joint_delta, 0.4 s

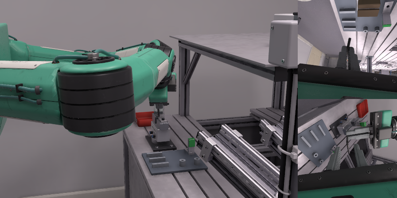R joints 96 51 -94 116 -77 39 77, 561 -71 212, 23 73 -64, 17 62 77, 31. L joints 75 31 -69 93 107 -76 131, 581 8 157, -19 -62 -76, 95 -30 1, 5. Torso joints 556. Base. Camera 289 -1053 473, 23 94 -25, 97 -24 -1

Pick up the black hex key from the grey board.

R495444466474452463552487 L503500501500502498502495 T497 B500500500
